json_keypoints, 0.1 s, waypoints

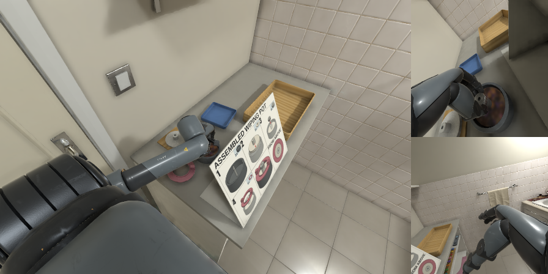R 485 -294 379, 45 65 -61, 88 -44 18, 96, tips 17 -13 122, 29 106 123, 6 107 125, -18 107 121. L 508 345 76, 1 -1 -100, -96 -29 -1, 27, tips 16 -25 124, 26 -69 125, 6 -69 125, -14 -43 56. Base. Head 38 49. Camera 111 48 694, 51 40 -76, 61 -79 0
{"right": {"points": [430.7, -372.9, 451.9, 433.9, -268.9, 368.7, 535.9, -320.1, 389.5], "thumb": [16.8, -12.6, 122.0], "index": [29.1, 106.0, 123.5], "middle": [5.6, 106.9, 124.6], "ring": [-18.0, 106.8, 121.1]}, "left": {"points": [505.7, 345.8, 195.8, 485.0, 338.3, 75.5, 530.1, 351.8, 76.1], "thumb": [16.1, -25.1, 123.6], "index": [25.5, -68.9, 124.8], "middle": [5.6, -68.6, 124.9], "ring": [-13.5, -42.5, 56.2]}, "base": [0.0, 0.0, 0.000], "head": [0.659, 0.862]}

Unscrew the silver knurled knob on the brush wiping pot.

{"right": {"points": [430.6, -373.2, 451.8, 433.9, -269.1, 368.6, 535.9, -320.4, 389.4]}, "left": {"points": [505.8, 345.7, 195.5, 476.7, 356.3, 75.3, 536.8, 334.4, 75.8], "thumb": [17.1, -16.2, 123.6], "index": [26.6, -76.1, 124.7], "middle": [5.6, -77.3, 124.9], "ring": [-13.5, -40.9, 61.9]}, "base": [0.0, 0.0, 0.001], "head": [0.654, 0.860]}
